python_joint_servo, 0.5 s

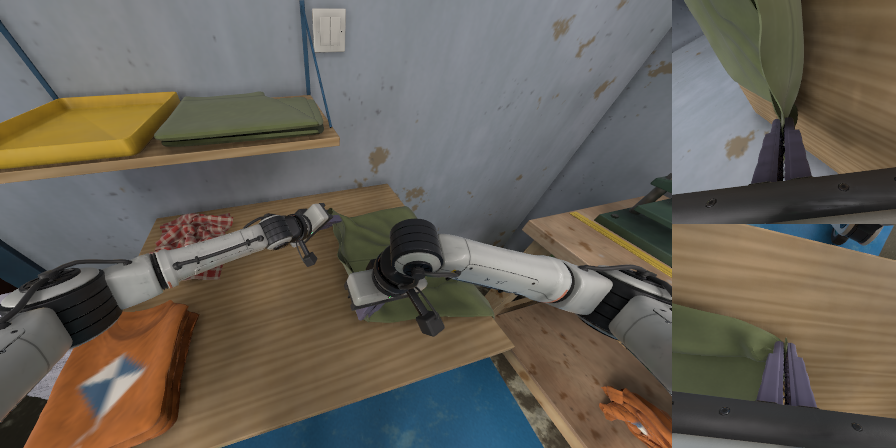R joints 55 38 -68 125 -119 94 67, 374 -92 896, 14 15 -98, -20 97 12, 3. L joints 65 18 -87 73 35 -23 -81, 672 -59 904, 65 -57 -50, 1 66 -75, 3. Torso joints 399. Base. Head -6 43. Camera 153 -8 1374, 73 -7 -68, -10 -100 0
right.servo_j([0.963, 0.655, -1.190, 2.183, -2.084, 1.640, 1.178])
right.gripper.move(0.003)
left.servo_j([1.139, 0.322, -1.514, 1.270, 0.617, -0.401, -1.422])
left.gripper.move(0.003)
torso.move(0.399)
base.move(0.000, 0.000, 0.000)
head.move(-0.099, 0.750)

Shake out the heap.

right.servo_j([0.977, 0.537, -1.234, 2.145, -2.125, 1.696, 1.257])
left.servo_j([1.114, 0.404, -1.487, 1.347, 0.612, -0.417, -1.384])
left.gripper.move(0.005)
